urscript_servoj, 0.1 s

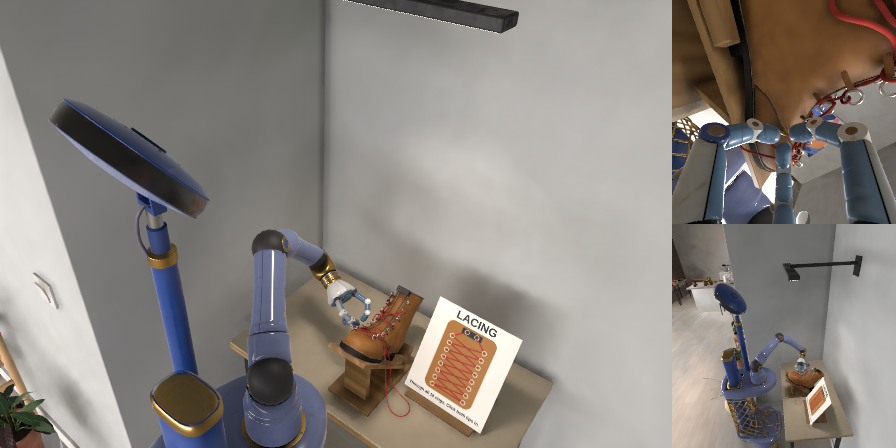R joints -46 58 -26 86 -27 89 134, 460 27 994, -26 -89 -36, 0 -38 93, 13, tips 0 -13 132, 13 7 133, -13 7 133. Torso joints 583. Base. Camera -517 -618 2174, 65 50 -57, 62 -79 2
servoj([-0.7996, 1.0041, -0.4621, 1.5013, -0.4636, 1.5608, 2.3371])
rq_move(231)
set_thumb([0.000, -0.013, 0.132])
set_index([0.013, 0.007, 0.133])
set_middle([-0.013, 0.007, 0.133])
set_torso([0.583])
set_base([0.000, 0.000, 0.0000])

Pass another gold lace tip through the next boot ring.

servoj([-0.8056, 1.0075, -0.4622, 1.5009, -0.4667, 1.5608, 2.3421])
rq_move(222)
set_thumb([0.000, -0.018, 0.133])
set_index([0.015, 0.009, 0.133])
set_middle([-0.015, 0.008, 0.133])
set_base([0.000, 0.000, -0.0001])
